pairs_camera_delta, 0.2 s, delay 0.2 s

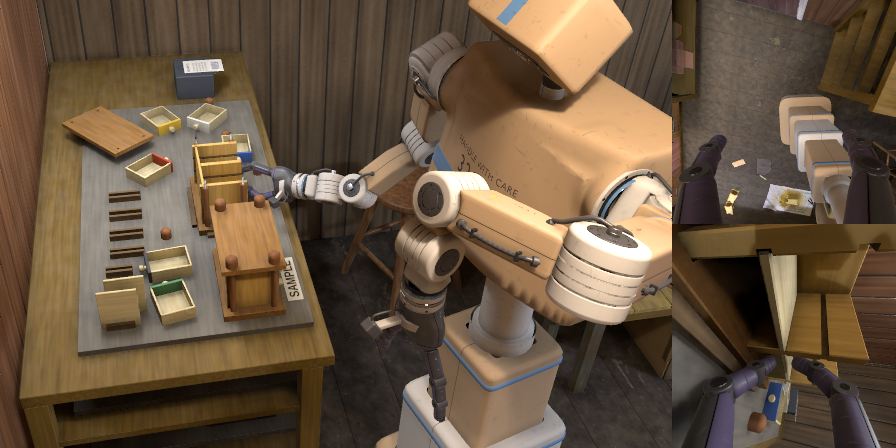R -227 -105 1989, -91 -10 39, -14 -83 -54, 17, tips 0 -17 146, 0 16 147. L 108 216 1176, -4 79 61, -47 -56 69, 126, tips 0 75 146, 0 -74 147. Base. Camera 1205, 4 -79 -61

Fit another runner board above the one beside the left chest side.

R: position x=+33 y=-18 z=-5 rotation rx=-2.2 ry=+3.1 rz=-4.8 grip=-1 thumb thumb_x=+0 thumb_y=+0 thumb_z=+0 index index_x=+0 index_y=+0 index_z=+0 | L: position x=+1 y=+0 z=+0 | base forward=+0 left=+0 turn_left=+0.0
